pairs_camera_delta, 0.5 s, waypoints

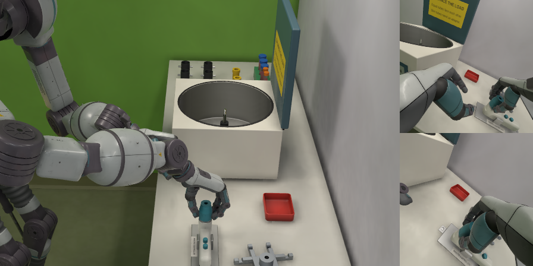R 18 228 1751, -3 85 52, 98 -7 17, 30, tips 22 30 153, 30 80 154, 5 79 155. L -74 116 1837, 43 87 -23, -83 27 -49, 21, tips 22 -29 153, 23 -87 155, 9 -54 93. Base. Camera 1215, 3 -85 -53

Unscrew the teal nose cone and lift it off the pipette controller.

R: position x=-2 y=-1 z=-1 rotation rx=+1.4 ry=-23.7 rz=-14.6 grip=-15 thumb thumb_x=+0 thumb_y=+15 thumb_z=-3 index index_x=+0 index_y=-11 index_z=-3 middle middle_x=+0 middle_y=-8 middle_z=-2 | L: position x=-1 y=+0 z=+0 grip=+1 thumb thumb_x=+0 thumb_y=+0 thumb_z=+0 index index_x=+0 index_y=-1 index_z=+0 middle middle_x=-1 middle_y=+0 middle_z=+0 | base forward=+0 left=+0 turn_left=+0.0
